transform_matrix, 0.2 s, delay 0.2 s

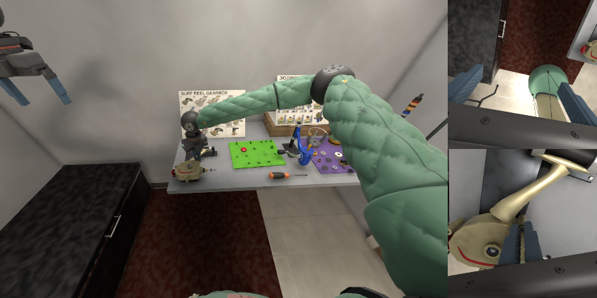R 690 92 883, 0 0 -100, 48 -88 0, 7. L 603 499 1233, 0 0 -100, 0 -100 0, 110. Base. Head -4 41. Camera 129 -2 1426, 75 -5 -66, -7 -100 0
right matrix: 0.876 0.482 0.000 0.690 0.482 -0.876 -0.001 0.092 -0.001 0.001 -1.000 0.883; gripper: 0.007
left matrix: 1.000 0.000 0.000 0.603 0.000 -1.000 0.000 0.499 0.000 0.000 -1.000 1.233; gripper: 0.110
base: 0.000 0.000 0.000
head: -0.070 0.724

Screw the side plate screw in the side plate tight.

right matrix: 0.999 -0.037 0.001 0.690 -0.037 -0.999 -0.001 0.092 0.001 0.001 -1.000 0.883; gripper: 0.000
